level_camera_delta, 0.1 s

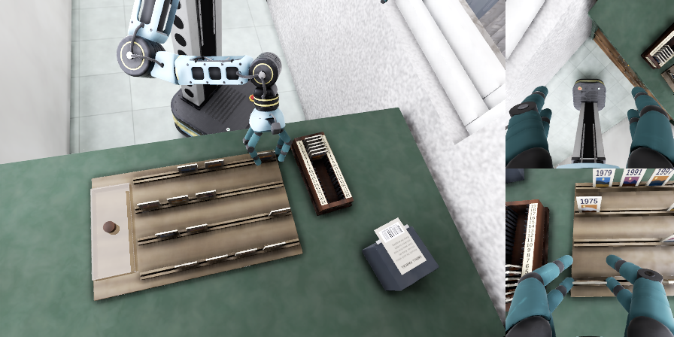R 106 690 334, 13 82 -56, -98 1 -21, 45, tips 19 -31 131, 19 30 131, -19 32 131, -19 -32 131. L 362 424 679, 0 100 0, -54 0 -84, 112, tips 19 66 131, 19 -66 131, -19 -66 131, -19 66 131. Base. Camera 759, 9 92 39, 100 -10 0

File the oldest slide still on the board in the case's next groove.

R502472500500500500501t500500500i500500500m500499500r500501500 L500500500500500500500 B500500500
